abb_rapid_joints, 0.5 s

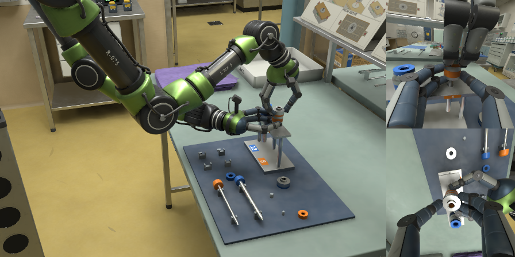R joints 1 22 96 -12 -80 -163, 645 -255 203, 0 0 -100, -94 34 0, 27, tips 0 -22 145, 12 22 146, -12 22 146. L joints -38 22 52 117 -32 -32, 636 -248 164, 89 -45 0, -45 -89 -1, 21, tips 0 24 145, 12 -19 146, -12 -9 146. Torso joints 739. Base. Camera -81 -1025 735, 43 75 -50, 86 -51 -2
T_ROB_R: MoveAbsJ [1.0,22.3,96.2,-12.2,-80.4,-163.3], vmax, fine, tool0;
T_ROB_R: g_MoveTo 27.2;
T_ROB_R: Set_thumb [0.0,-22.4,144.6];
T_ROB_R: Set_index [11.5,22.0,146.3];
T_ROB_R: Set_middle [-11.5,21.9,146.1];
T_ROB_L: MoveAbsJ [-38.2,21.6,52.3,117.1,-32.4,-31.7], vmax, fine, tool0;
T_ROB_L: g_MoveTo 20.8;
T_ROB_L: Set_thumb [0.0,24.1,145.1];
T_ROB_L: Set_index [11.5,-18.9,145.7];
T_ROB_L: Set_middle [-11.5,-8.7,146.4];
Set_torso [738.5];
Set_base [0.0,0.0,0.0];

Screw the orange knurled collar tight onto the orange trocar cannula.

T_ROB_R: MoveAbsJ [-3.5,29.7,84.4,-40.3,-102.9,-111.8], vmax, fine, tool0;
T_ROB_R: g_MoveTo 10.8;
T_ROB_R: Set_thumb [0.0,-12.3,141.9];
T_ROB_R: Set_index [11.5,14.0,143.3];
T_ROB_R: Set_middle [-11.5,13.7,143.8];
T_ROB_L: MoveAbsJ [-38.3,21.6,52.4,117.0,-32.3,-31.7], vmax, fine, tool0;
T_ROB_L: g_MoveTo 6.0;
T_ROB_L: Set_thumb [0.0,9.1,140.4];
T_ROB_L: Set_index [11.5,-7.9,142.0];
T_ROB_L: Set_middle [-11.5,4.6,140.5];
